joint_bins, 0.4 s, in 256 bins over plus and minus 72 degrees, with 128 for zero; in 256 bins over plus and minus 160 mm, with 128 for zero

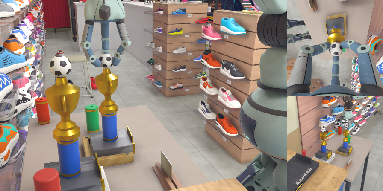R joints -22 19 89 -4 65 45, 462 189 250, -1 0 -100, 93 -36 -1, 29, tips 0 -21 146, 22 12 146, -17 12 146. Torso joints 257. Base. Camera 362 886 409, 2 -94 -34, -100 -2 0

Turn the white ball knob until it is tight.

128 128 128 128 127 169 25 128 128 128 128 128 128 128 127 128 128 128 128 128
